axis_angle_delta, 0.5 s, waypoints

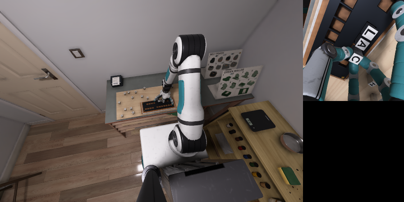R 490 -35 889, 0 0 -100, 92 -38 0, 13, tips 0 -15 146, 89 -29 145, 9 13 147, -7 10 146, -89 -29 145. Base. Head -10 60. Camera 9 175 1747, 49 -9 -87, -17 -98 0

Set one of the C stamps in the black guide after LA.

position: 0.0 -0.1 -0.3; rotation: -0.20 -0.24 0.95 0.1; gripper: 0.0; thumb: 0.0 0.9 -0.5; index: 0.0 0.0 0.0; middle: -0.6 -1.0 -0.6; ring: 0.3 -0.3 -0.2; little: 0.0 0.0 0.0
base: 0.0 0.0 0.0
head: -0.1 0.0
